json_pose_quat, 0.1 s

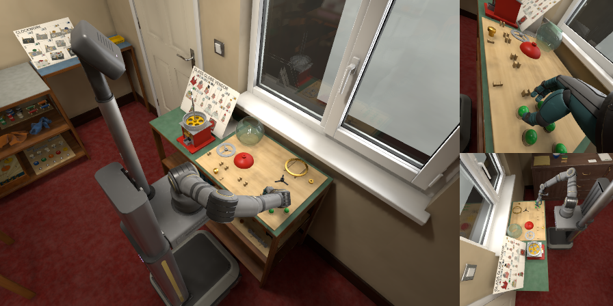R 349 -192 864, -14 15 -98, 76 65 -1, 33, tips 13 17 104, 20 62 106, 5 62 105. Base. Camera -232 -569 1920, 46 49 -74, 73 -68 0
{"arm": {"position": [0.349, -0.192, 0.864], "rotation": [0.096, -0.419, -0.902, -0.039], "gripper": 0.033, "thumb": [0.013, 0.017, 0.104], "index": [0.020, 0.062, 0.106], "middle": [0.005, 0.062, 0.105]}, "base": [0.000, 0.000, 0.000]}

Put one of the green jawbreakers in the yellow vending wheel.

{"arm": {"position": [0.350, -0.192, 0.843], "rotation": [0.090, -0.419, -0.903, -0.042]}}
